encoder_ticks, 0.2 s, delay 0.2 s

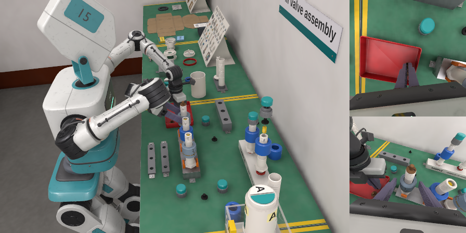R joints 114 -8 -107 115 -122 82 -61, 418 109 144, 73 16 -67, 21 -98 1, 78. L joints 104 56 -116 116 91 -74 79, 406 253 30, 0 0 -100, 36 -93 0, 6. Torso joints 288. Base. Camera 394 -1103 994, 0 82 -57, 99 -5 -8
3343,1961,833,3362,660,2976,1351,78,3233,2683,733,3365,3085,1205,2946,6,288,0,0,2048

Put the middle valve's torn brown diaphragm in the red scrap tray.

3318,1960,797,3328,624,2943,1342,78,3226,2683,732,3365,3078,1212,2948,18,288,0,0,2048
